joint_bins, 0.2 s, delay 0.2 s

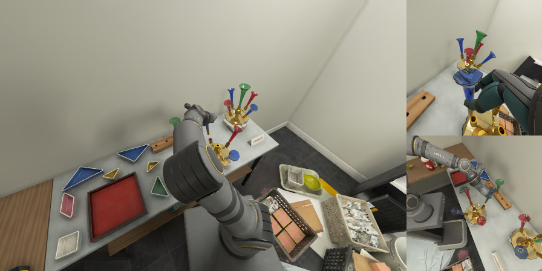R joints -72 32 -71 111 -9 31 101, 551 36 247, 39 9 -91, 27 -96 2, 6, tips 13 26 104, 13 52 105, 6 37 53. Torso joints 579. Camera 37 182 768, 63 -16 -76, -21 -98 3

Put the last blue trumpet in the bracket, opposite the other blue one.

128 128 128 128 128 128 128 0 128 128 128 128 128 128 128 128 128 128
